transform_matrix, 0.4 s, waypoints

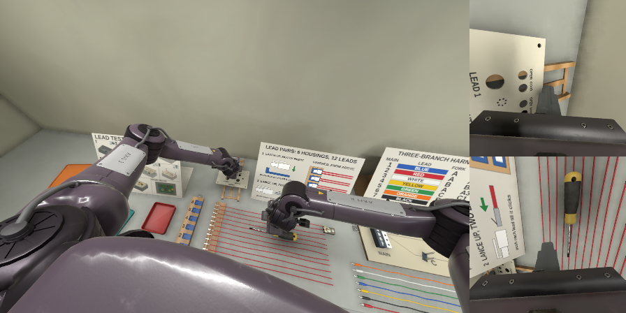R 378 -35 101, 29 6 -96, -93 -20 -29, 0. L 615 203 27, 57 9 -81, 80 12 58, 0. Base. Head 20 50. Camera 128 27 756, 60 22 -77, 34 -94 0
right matrix: 0.212 -0.935 0.285 0.378 -0.977 -0.202 0.064 -0.035 -0.002 -0.292 -0.956 0.101; gripper: 0.000
left matrix: -0.151 0.804 0.575 0.615 0.988 0.119 0.094 0.203 0.007 0.582 -0.813 0.027; gripper: 0.000
base: 0.000 0.000 0.000
head: 0.352 0.879

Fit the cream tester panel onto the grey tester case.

right matrix: 0.201 -0.936 0.288 0.379 -0.979 -0.191 0.064 -0.034 -0.005 -0.295 -0.955 0.100
left matrix: -0.109 0.885 0.453 0.565 0.994 0.095 0.054 0.193 0.005 0.456 -0.890 0.025
